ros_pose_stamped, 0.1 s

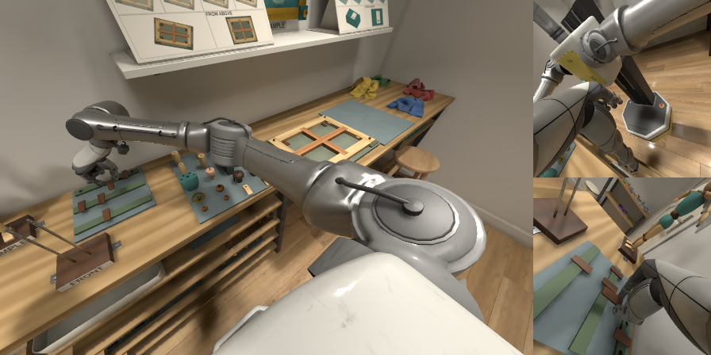R 765 115 63, 21 -1 -98, 3 100 0, 4, tips 16 36 134, 17 66 135, 7 47 71, -11 45 62. L 306 363 218, 0 0 -100, 71 71 0, 104, tips 9 10 133, 25 -112 135, 6 -113 135, -11 -113 131. Base. Head -38 46. Camera 119 -47 501, 54 -43 -72, -62 -78 0
right_pose: {position: {x: 0.7651, y: 0.1149, z: 0.0630}, orientation: {x: 0.013, y: 0.995, z: -0.002, w: 0.103}}
right_gripper: {position: 0.0045}
right_thumb: {thumb_x: 0.0161, thumb_y: 0.0359, thumb_z: 0.1339}
right_index: {index_x: 0.0173, index_y: 0.0656, index_z: 0.1351}
right_middle: {middle_x: 0.0069, middle_y: 0.0474, middle_z: 0.0706}
right_ring: {ring_x: -0.0108, ring_y: 0.0449, ring_z: 0.0619}
left_pose: {position: {x: 0.3062, y: 0.3627, z: 0.2177}, orientation: {x: 0.384, y: 0.923, z: 0.000, w: 0.001}}
left_gripper: {position: 0.1037}
left_thumb: {thumb_x: 0.0088, thumb_y: 0.0100, thumb_z: 0.1331}
left_index: {index_x: 0.0249, index_y: -0.1124, index_z: 0.1349}
left_middle: {middle_x: 0.0065, middle_y: -0.1126, middle_z: 0.1353}
left_ring: {ring_x: -0.0113, ring_y: -0.1132, ring_z: 0.1313}
base: {forward: 0.0000, left: 0.0000, turn_left: 0.000}
head: {pan: -0.669, tilt: 0.800}

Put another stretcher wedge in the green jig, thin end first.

right_pose: {position: {x: 0.7261, y: 0.1148, z: 0.0969}, orientation: {x: -0.005, y: 0.994, z: 0.000, w: 0.109}}
right_gripper: {position: 0.0000}
right_thumb: {thumb_x: 0.0179, thumb_y: 0.0526, thumb_z: 0.1282}
right_index: {index_x: 0.0198, index_y: 0.0503, index_z: 0.1292}
right_middle: {middle_x: 0.0069, middle_y: 0.0484, middle_z: 0.0676}
right_ring: {ring_x: -0.0108, ring_y: 0.0452, ring_z: 0.0609}
left_pose: {position: {x: 0.3061, y: 0.3623, z: 0.2178}, orientation: {x: 0.384, y: 0.923, z: 0.001, w: 0.001}}
base: {forward: 0.0000, left: 0.0002, turn_left: 0.000}
